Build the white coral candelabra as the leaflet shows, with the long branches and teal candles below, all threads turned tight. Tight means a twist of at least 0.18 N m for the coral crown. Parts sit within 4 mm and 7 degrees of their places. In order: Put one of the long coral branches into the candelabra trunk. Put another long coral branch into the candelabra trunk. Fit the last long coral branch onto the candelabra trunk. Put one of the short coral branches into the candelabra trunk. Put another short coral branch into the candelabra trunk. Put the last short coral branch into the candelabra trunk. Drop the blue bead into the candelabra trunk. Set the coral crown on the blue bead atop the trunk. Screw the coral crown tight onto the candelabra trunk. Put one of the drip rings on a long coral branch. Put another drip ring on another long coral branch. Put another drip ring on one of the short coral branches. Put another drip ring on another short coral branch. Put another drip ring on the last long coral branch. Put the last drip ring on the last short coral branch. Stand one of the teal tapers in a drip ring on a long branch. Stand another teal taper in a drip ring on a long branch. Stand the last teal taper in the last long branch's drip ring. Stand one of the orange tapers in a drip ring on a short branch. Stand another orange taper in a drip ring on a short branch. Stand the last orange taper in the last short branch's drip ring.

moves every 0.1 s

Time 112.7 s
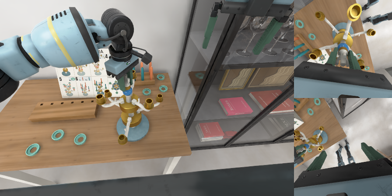C549 R552541329500600500597500475110e614508287 L482587343500600500435500424032e417540302

L501500500500559500500
L501500500500559500500
L501500499500559500500
L501500499500560500500e501497500
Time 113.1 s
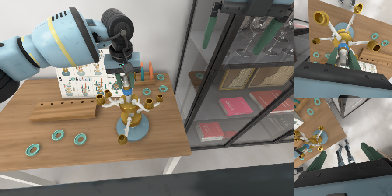C549 R552541329500600500597500475110e614508287 L482587343500600500400500500032e417541302

L501500499500560500500
L500500499500559500500
L500500499500555500500
L500500499500535500500
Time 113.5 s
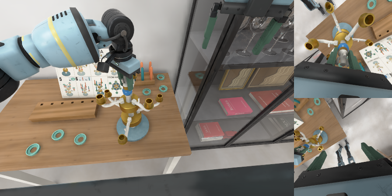C549 R552542330500600500597500475110e614509287 L482587343500600500432500573032e417540302

L500500500500513500500
hold
hold
L500500499500500500513
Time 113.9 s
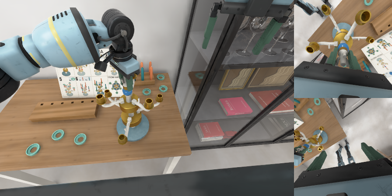C549 R552542330500600500597500475110e614509288 L482587343500600500435499576033e417540302

hold
L500500500
hold
L500500500500496500500
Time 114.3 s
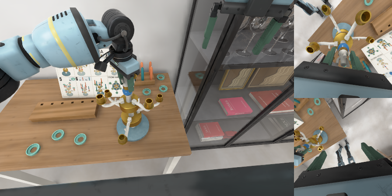C549 R552542330500600500597500475110e614509288 L482587343500600500435500576045e417540302

L500500500500476500500
L500500500500454500500
L500500500500443500500
L500500500500441500500
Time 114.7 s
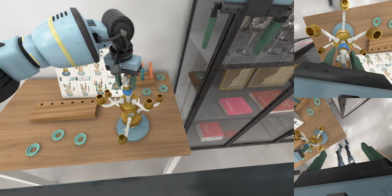C549 R552542330500600500597500475110e614509288 L482587343500600500402500520045e417541302

L500500500500441500500
L500500500500441500500
L500500500500441500500
L500500500500441500500e500496500
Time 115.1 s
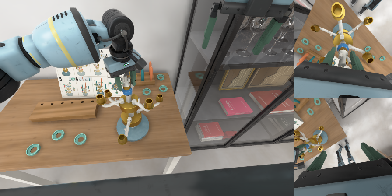C549 R552542330500600500597500475110e614509288 L482587343500600500422500437045e417541302

L500500500500441500500
L500500500500441500500
L500500500500441500500
L500500500500440501500
